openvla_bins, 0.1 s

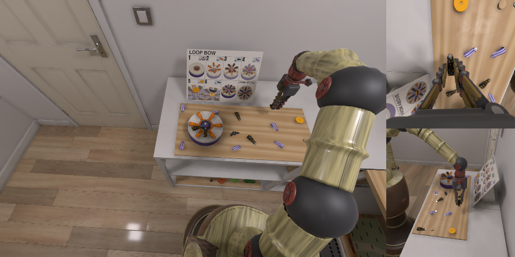R 451 -130 918, 1 50 87, 2 87 -50, 16. Base. Camera 849, 0 -50 -86

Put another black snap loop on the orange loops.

110 128 123 128 131 133 21 128 128 128
